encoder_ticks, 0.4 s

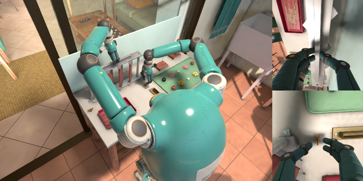R joints 95 57 -87 102 93 -74 -120, 464 -157 876, -3 0 -100, -100 -8 3, 27, tips 0 -23 145, 12 22 147, -12 22 147. L joints 122 38 -96 58 -53 88 45, 558 49 1084, -9 -14 -99, 99 3 -10, 6, tips 0 11 145, 12 -12 146, -12 -11 147. Torso joints 464. Base. Camera -167 390 1746, 52 -38 -77, -54 -84 5
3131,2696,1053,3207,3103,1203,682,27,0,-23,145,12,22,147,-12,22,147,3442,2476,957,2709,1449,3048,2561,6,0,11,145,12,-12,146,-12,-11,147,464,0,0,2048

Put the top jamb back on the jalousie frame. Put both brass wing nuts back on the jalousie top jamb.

3130,2696,1053,3208,3102,1203,683,28,0,-23,145,12,21,146,-12,21,146,3432,2476,955,2720,1445,3037,2564,0,0,-19,127,12,14,132,-12,18,129,464,0,0,2048
